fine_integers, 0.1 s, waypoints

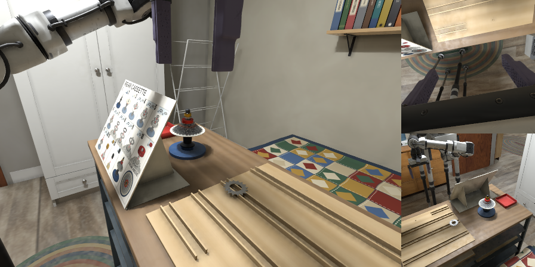R 482 -339 372, 0 0 -100, 0 -100 0, 110. Base. Camera 345 -548 377, 56 74 -38, 80 -60 3
48197,-33945,37155,31416,-7,-7,11000,0,0,0

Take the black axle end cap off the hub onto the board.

48336,-33770,37155,31414,-7,-4,7000,75,-52,-4
